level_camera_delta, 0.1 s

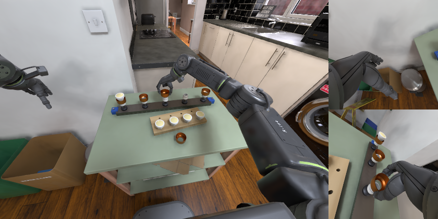R 5 375 519, 0 100 -1, -96 0 28, 45, tips 13 10 104, 20 68 105, 5 68 105, -9 35 47, -18 35 43. L -447 270 328, 0 100 0, 61 0 -80, 81, tips 13 10 103, 18 -89 104, 3 -90 105, -11 -90 102, -24 -88 86. Base. Head -9 44. Camera 491, 0 70 71, 100 0 0

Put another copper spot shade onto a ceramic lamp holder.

R502505502501500500486t501513498i499494499m500494499r500500500l500500500 L500500500 B500500500 E499500
